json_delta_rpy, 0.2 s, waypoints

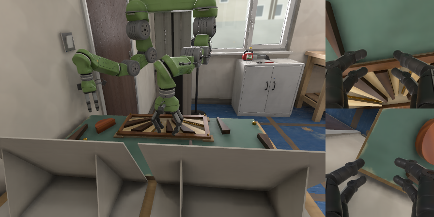R 421 -397 94, 0 0 -100, 85 52 0, 51, tips 19 -34 146, 18 34 146, -18 34 147, -18 -34 147. L 614 29 85, 0 -1 -100, -19 -98 1, 45, tips 18 31 146, 18 -30 146, -18 -31 146, -18 31 146. Base. Camera 1261 111 472, -90 -14 -41, -13 99 -4

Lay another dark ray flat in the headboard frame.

{"right": {"position": {"x": -0.3, "y": 0.8, "z": 0.4}, "rotation": {"roll": -0.1, "pitch": -0.1, "yaw": -0.1}, "grip": 0.40, "thumb": {"thumb_x": 0.0, "thumb_y": -0.1, "thumb_z": 0.0}, "index": {"index_x": 0.0, "index_y": -0.5, "index_z": -0.1}, "middle": {"middle_x": 0.0, "middle_y": 0.2, "middle_z": 0.0}, "ring": {"ring_x": 0.0, "ring_y": -0.2, "ring_z": 0.0}}, "left": {"position": {"x": 39.2, "y": 49.8, "z": 0.2}, "rotation": {"roll": -0.1, "pitch": -0.4, "yaw": 7.5}, "thumb": {"thumb_x": 0.0, "thumb_y": -0.1, "thumb_z": 0.0}, "middle": {"middle_x": 0.0, "middle_y": -0.1, "middle_z": 0.0}, "ring": {"ring_x": 0.0, "ring_y": 0.6, "ring_z": -0.1}}, "base": {"forward": -0.1, "left": -0.1, "turn_left": 0.0}}
